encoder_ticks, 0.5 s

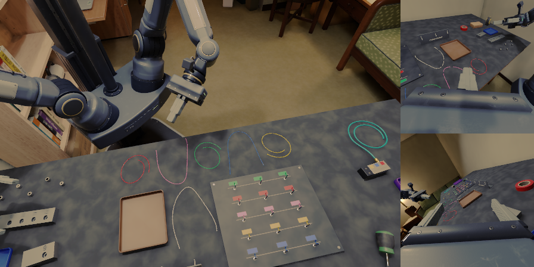R joints 95 18 14 102 64 98 64, 290 -498 954, 86 50 -7, 43 -80 -42, 110. L joints -17 25 -3 107 61 48 69, 441 -53 968, 9 -89 -45, -99 -12 4, 0. Torso joints 391. Camera 781 -297 1467, -39 42 -82, 77 63 -5
3133,2256,2203,3207,2780,3162,2772,110,1854,2327,2014,3270,2746,2599,2828,0,391

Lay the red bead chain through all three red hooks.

3133,2256,2203,3206,2779,3162,2772,110,1645,2376,2010,3324,2754,2260,3025,0,391
